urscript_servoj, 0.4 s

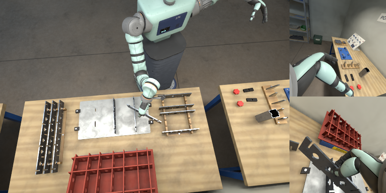R joints 42 11 18 109 37 -152 93, 511 -370 155, 0 1 -100, 57 -82 -1, 0, tips 12 32 104, 17 44 106, 4 46 105. L joints -19 96 73 140 -141 119 -74, 361 366 418, 77 -32 -55, -22 -95 24, 81, tips 13 10 103, 18 -89 104, 3 -89 105. Torso joints 250. Base. Camera 737 -469 1069, -33 15 -93, 41 91 0
servoj([0.7255, 0.1853, 0.3154, 1.9049, 0.6545, -2.6591, 1.6190]) # right
rq_move(253) # right
set_thumb([0.012, 0.032, 0.104]) # right
set_index([0.017, 0.044, 0.106]) # right
set_middle([0.004, 0.046, 0.105]) # right
servoj([-0.3326, 1.6684, 1.2677, 2.4406, -2.4612, 2.0769, -1.2848]) # left
rq_move(0) # left
set_thumb([0.013, 0.010, 0.103]) # left
set_index([0.018, -0.089, 0.104]) # left
set_middle([0.003, -0.089, 0.105]) # left
set_torso([0.250])
set_base([0.000, 0.000, 0.0000])

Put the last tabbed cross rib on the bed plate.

servoj([0.7161, 0.2277, 0.5249, 1.8990, 0.4928, -2.6434, 1.5879]) # right
rq_move(255) # right
set_thumb([0.015, 0.045, 0.099]) # right
set_index([0.016, 0.034, 0.102]) # right
set_middle([0.004, 0.042, 0.103]) # right
servoj([-0.3331, 1.6669, 1.2682, 2.4406, -2.4619, 2.0773, -1.2863]) # left
